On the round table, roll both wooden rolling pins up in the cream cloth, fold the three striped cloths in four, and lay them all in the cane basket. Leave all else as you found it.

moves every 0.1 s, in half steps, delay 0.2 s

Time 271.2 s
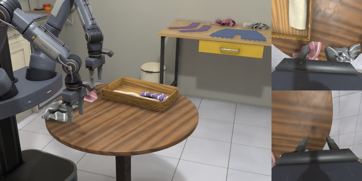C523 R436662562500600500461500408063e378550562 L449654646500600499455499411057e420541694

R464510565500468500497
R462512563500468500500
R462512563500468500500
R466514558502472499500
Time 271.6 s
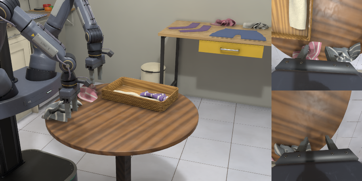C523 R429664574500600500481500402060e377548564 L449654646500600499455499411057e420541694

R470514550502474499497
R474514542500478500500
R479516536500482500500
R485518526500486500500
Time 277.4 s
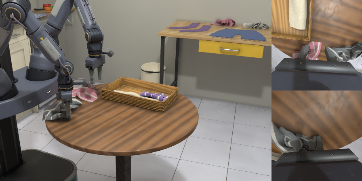C523 R422676593501600500519500402002e385551572 L449654646500600499455499411057e420541694

R523500478
R524500475
R525500474
R528498471
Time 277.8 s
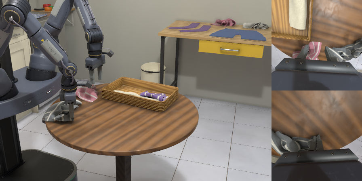C523 R427675588500600500519500402002e385553569 L449654646500600499455499411057e420541694

R530498470
R533498470
R534500469
R534500469500498500500
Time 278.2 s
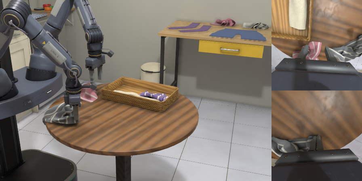C523 R433675582500600500519500402002e386555565 L449654646500600499455499411057e420541694

R533500468
R535498466
R536498468499500498500
R536498468
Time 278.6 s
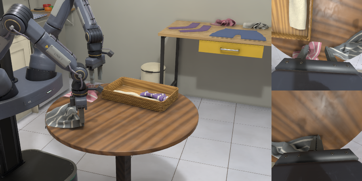C523 R441675576500600501520501402002e388559562 L449654646500600499455499411057e420541694

R536498468
R536500468500498500500
R536500468
R536500468
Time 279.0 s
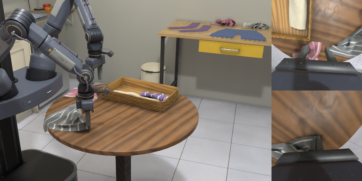C523 R448675569500600500520500402002e391563559 L449654646500600499455499411057e420541694

R534498469
R531498472
R531498472
R531498472499498498500
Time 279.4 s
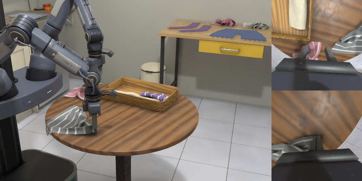C523 R456675563500600500521500402002e393568557 L449654646500600499455499411057e420541694

R530498473
R528498477
R526500478
R524500479
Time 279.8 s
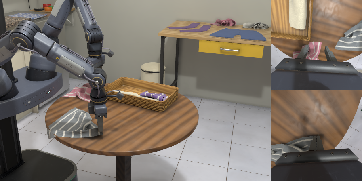C523 R462675557500600500522500402002e396573555 L449654646500600499455499411057e420541694

R520498480
R517498482
R515498486500498500500
R512500489
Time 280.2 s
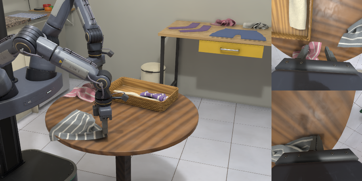C523 R467675553501600500522500402002e398578555 L449654646500600499455499411057e420541694

R510498490
hold
R502498499
hold
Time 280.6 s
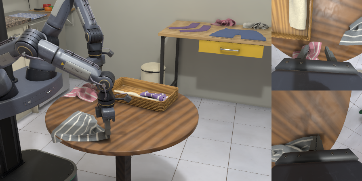C523 R470675550500600500523500403002e400581555 L449654646500600499455499411057e420541694

hold
R498500501500500500510 L490502487
R498502501500500500517 L482508473e518508484
R497506500 L476512458
R497506500500500500524 L473514450
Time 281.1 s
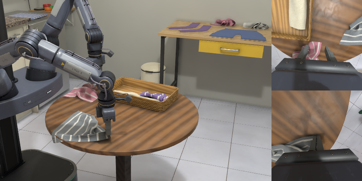C523 R470675550500600500523500403002e400581555 L449655645500600499455499411057e420541694

R497508500 L467516442
R498506501500500500510 L464520439
R500504500 L463522438
R500500500500500500505 L464522439
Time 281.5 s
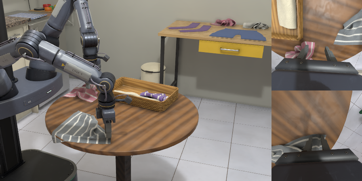C523 R470677550500600500523500403028e401582555 L443658635500600499455499411057e424543687

R497494500 L466522441500500500500
R494486499499500498505 L469522446
R494474499e490488493 L472522456
R492466499500500500505 L474522462
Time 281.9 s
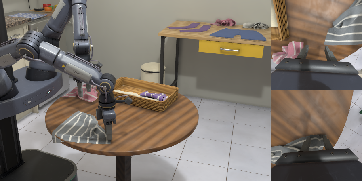C523 R470678550500600500523500403044e401582555 L436663622500600500455500411057e427545674

R489462498 L480522470
R488460497500500500505 L484522475
R489462498 L484524479
R486466498 L484524482
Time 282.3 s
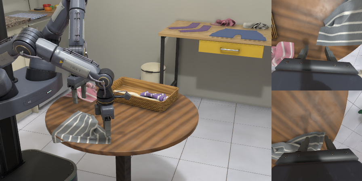C523 R469672549500600500523500403054e398579554 L431667614500600500455500411057e428548664

R476472498500504500500 L486524485
R464478499500510500500 L488522487
R452480499500516500500 L490522490
R437480500500522500500 L494520495
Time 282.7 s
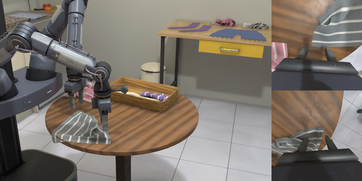C523 R466665549500600500522500402059e394573553 L429673610500600500455500411057e429551657

R423480500500528500500 L497518500
R417480502500532500500 L497516500
R414484502501534502500 L498516501
R417486502501534502500 L498514501
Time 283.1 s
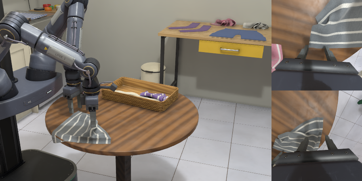C523 R454661549501600500507500400059e385563552 L427677608500600500455500411057e429554653

R421486504500532500500 L501512502
R428486504500528500500 L500512500
R442490503500522500500 L498510501
R458494501501516502500 L498506501
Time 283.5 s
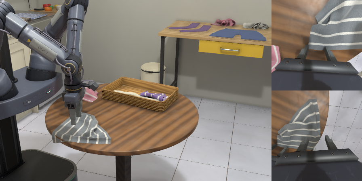C523 R437658549501600500483500401059e374553553 L427680608500600499455499411057e430555651

R477496502
R491496502500504500500
hold
R498498501
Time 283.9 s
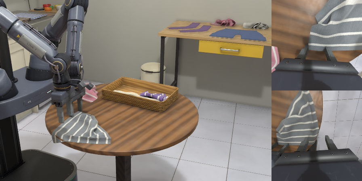C523 R428657549501600500471500404059e367548554 L427681608500600499455500411057e430556650

L498504501500500500495
hold
L499504498500500500490
L498504497e507508500
L498504497500500500490
L497504500500500500495
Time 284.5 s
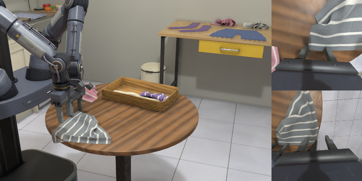C523 R428657549501600500471500404059e367548554 L427681608500600500455500411057e430556649

L496504498500500500490
hold
L497504500500500500496
L496504498
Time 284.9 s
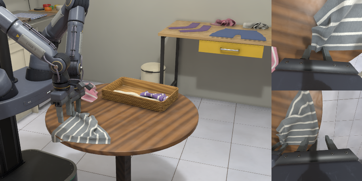C523 R428657549501600500471500404059e367548554 L427681607500600500455500411037e430557650

L496504498500500500494
L496504498
L497504500500500500496
L496504498
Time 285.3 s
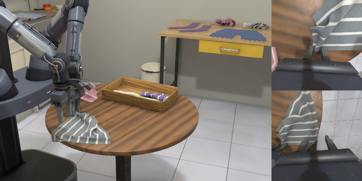C523 R428657549501600500471500404059e367548554 L427681606500600499455500411027e430557649

L496504498500500500494
hold
L494504499500500500495
hold
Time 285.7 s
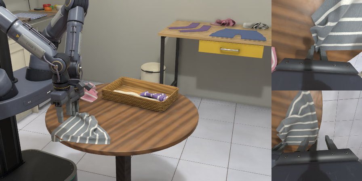C523 R428657549501600500471500404059e367548554 L426681606500600499455500411018e430557649

L496504498
hold
L497504500500500500493
L498504501500500500493
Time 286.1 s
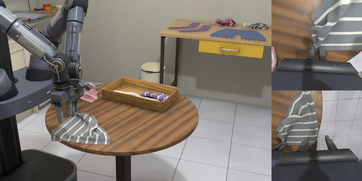C523 R428657549501600500471500404059e367548554 L426681605500600500455500411013e430557648

hold
hold
hold
hold
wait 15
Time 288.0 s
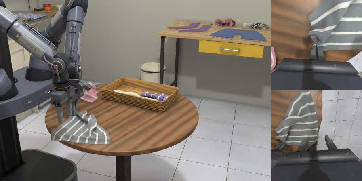C523 R428657549501600500471500404059e367548554 L426681605500600500455500411003e430557648

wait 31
L501498504
L505494506
L509488508500500500495
L512484509
L513486510
L514490512
